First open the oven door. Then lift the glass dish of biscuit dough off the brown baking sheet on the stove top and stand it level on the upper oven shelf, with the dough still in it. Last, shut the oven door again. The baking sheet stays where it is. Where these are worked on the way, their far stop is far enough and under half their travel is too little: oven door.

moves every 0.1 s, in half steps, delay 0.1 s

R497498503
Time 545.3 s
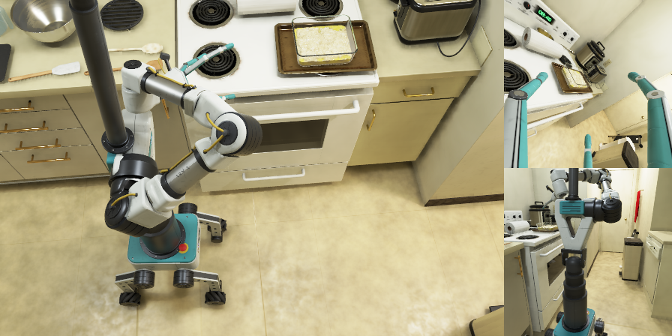C561 R475779491578525558563470428175t500404700i583548700m417548700e488734401

B500499502
B500496507
B499492514
B499488522
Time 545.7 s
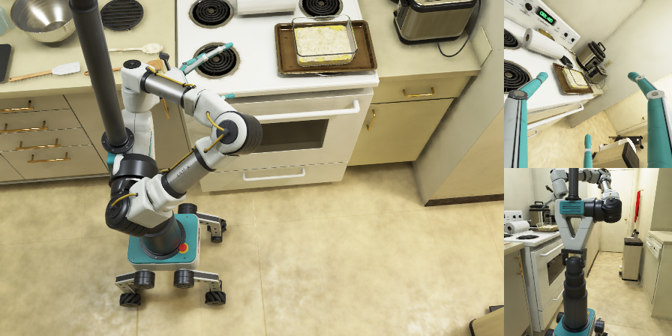C561 R474779492577525559564470429175t500404700i583548700m417548700e488734401

B498484530
B498479537
B498476543
B498473549
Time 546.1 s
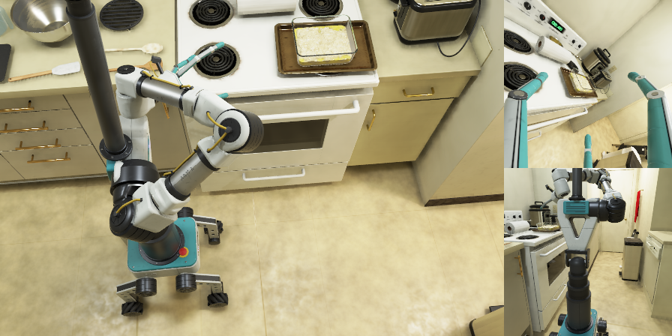C561 R466779491571525566570470436175t500404700i583548700m417548700e489734402

B498470555
B498466561
B498463566
B498461571
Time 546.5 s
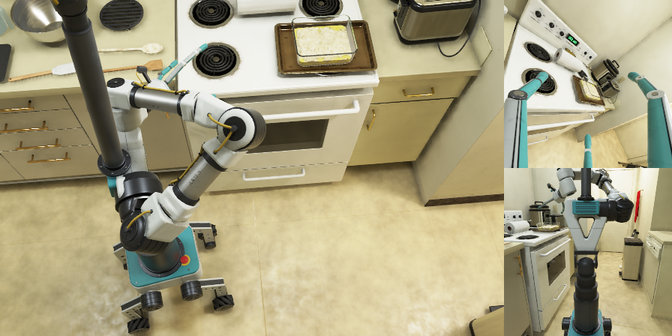C561 R454779488559525577580470448175t500404700i583548700m417548700e491734404

B498459575
B498457579
B499455581
B499454583
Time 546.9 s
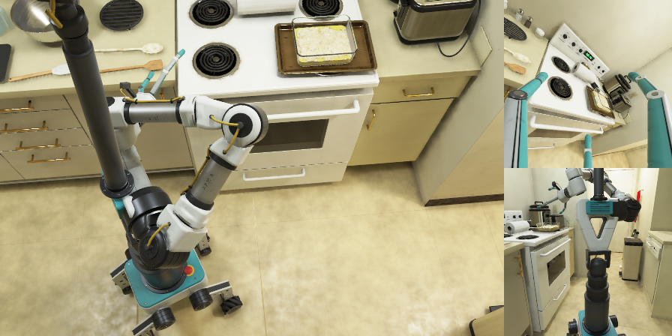C561 R438779480541525588590470467175t500404700i583548700m417548700e493734407

B498453585
B498453587
B498452587
B499452586
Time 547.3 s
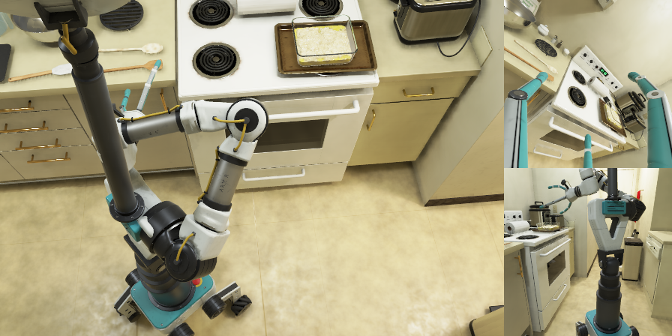C561 R423779468517525595595470491175t500404700i583548700m417548700e495734411

B499453585
B498454584
B498456581
B498457578
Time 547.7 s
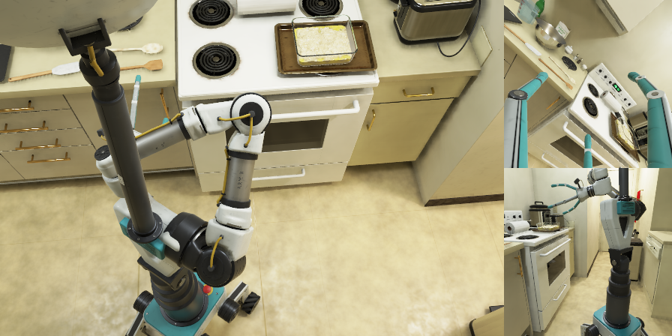C561 R412779453493525597594470515175t500404700i583548700m417548700e496734415

B498459575
B498461571
B498464566
R497500500 B498466561
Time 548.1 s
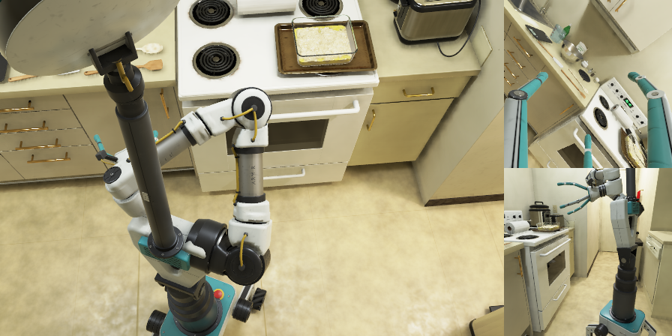C561 R406779438472525593589470535175t500404700i583548700m417548700e495734419

B498469555
B499473549
B499477543
B498480536
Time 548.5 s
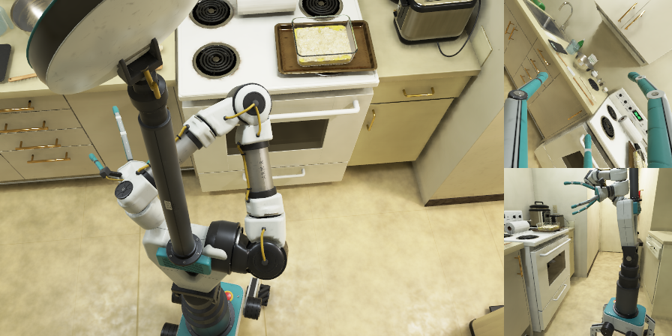C561 R404779426458525587582470548175t500404700i583548700m417548700e494734422

B498484529
B499488522
B499492515
B500496507
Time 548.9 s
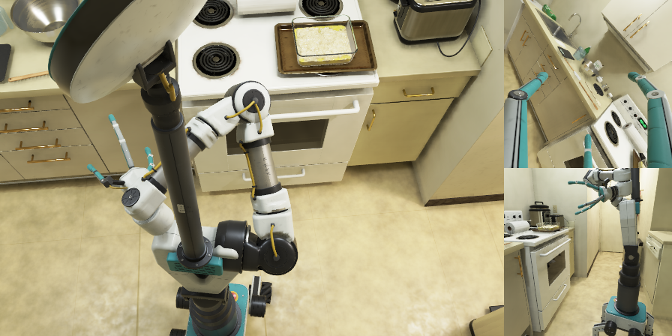C561 R403779420451525584578470555175t500404700i583548700m417548700e493734423

hold
hold
hold
hold
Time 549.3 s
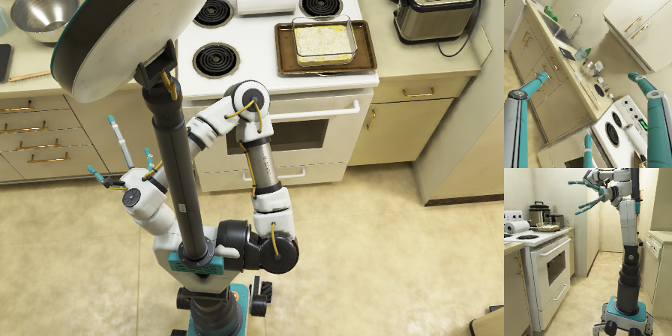C561 R403779420451525583578470555175t500404700i583548700m417548700e493734424

hold
hold
R499504499
R497516500e504510502
R499534501e501522504
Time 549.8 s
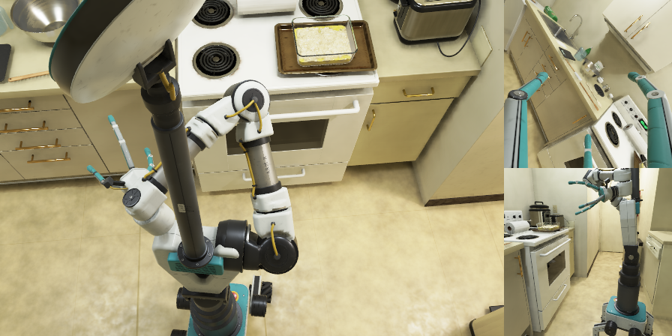C561 R403779420451525583578470555175t500404700i583548700m417548700e494734424

R497552503497500500500e497534506
R498566504e490542510
R497562500e487544510
R497558500e487546512
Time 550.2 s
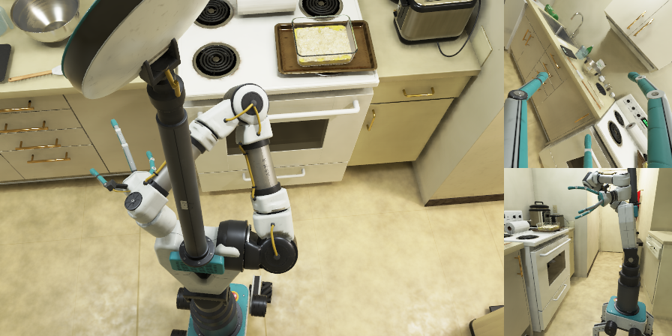C561 R403786421451526583578471555175t500404700i583548700m417548700e493738424

R496550498e488544511
R497552500e487548512
R499556499e485550514
R499554499e485550514
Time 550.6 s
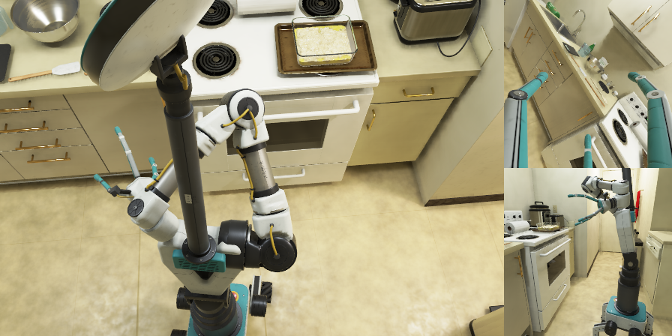C561 R403796421451526583578471556175t500404700i583548700m417548700e490745426

R497554497e483548511
R497550494e483546511
R497550494e481542507
R497542491501500499500e486536502
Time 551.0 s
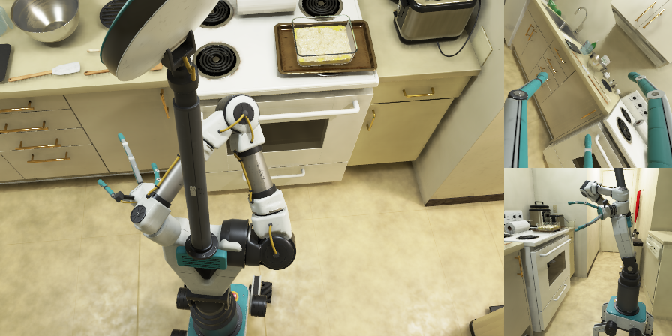C561 R403805421451526583578471556175t500404700i583548700m417548700e487753427

R497526491503500500500e492524497
R497512491e497510494
R497502494
hold
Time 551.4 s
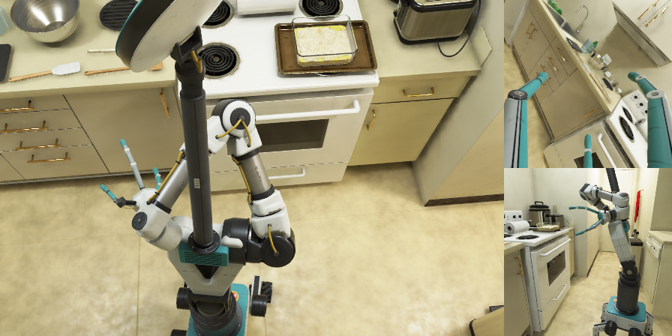C561 R403810420451525583578470555175t500404700i583548700m417548700e485757427

hold
hold
R501498504t500503500i498499500m502499500e516496502
R504494510t500508500i493496500m507496500e528488498
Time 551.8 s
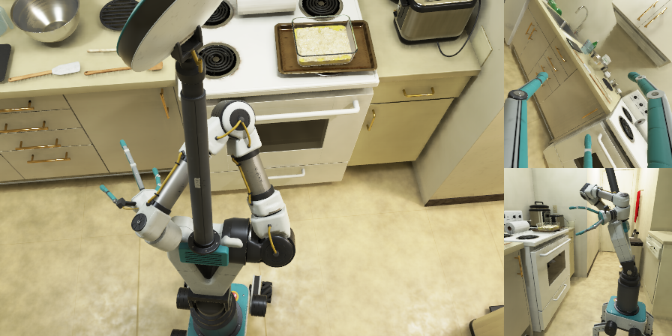C561 R403810420451525583578470555175t500404700i583548700m417548700e485757426

R507490516t500512500i490494500m510494500e538480494
R508488517t500511500i490495500m510495500e541480494
R505492511t500511500i491495500m509495500
R503494506t500511500i491495500m509495500
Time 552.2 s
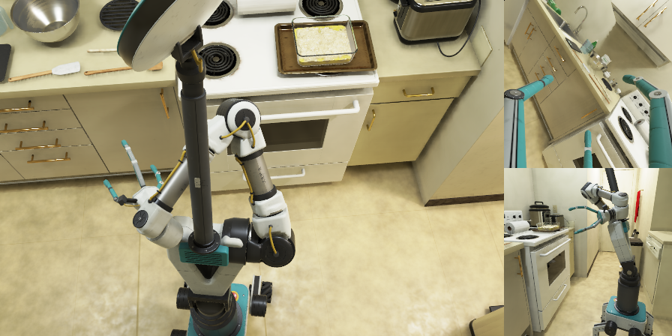C561 R404809422451525583578470555154t500417700i572542700m428542700e489754425

Rt500511500i491494500m509494500
Rt500511500i491494500m509494500
Rt500511500i490494500m510494500
Rt500511500i490495500m510495500
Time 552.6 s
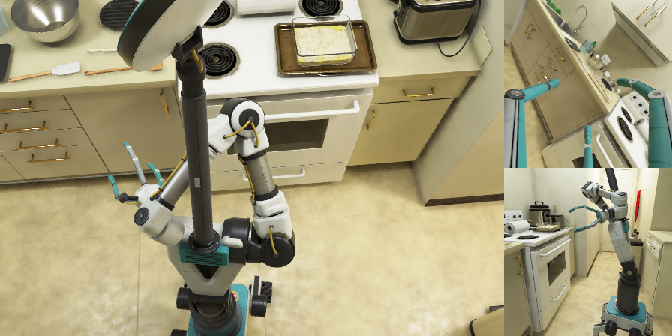C561 R404808423451525583578470555125t500432700i560534700m440534700e491753425

Rt500511500i490495500m510495500
Rt500511500i490494500m510494500
R496498498t500511500i490494500m510494500
Rt500512500i490494500m510494500
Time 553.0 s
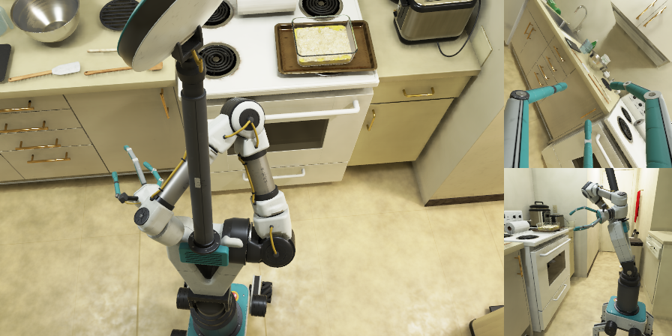C561 R404808423451525583578470555095t500447700i547527700m453527700e491753425

Rt500512500i490494500m510494500
Rt500501500i498499500m502499500
Rt500512498i484491497m516491497
Rt500503500i498499500m502499500
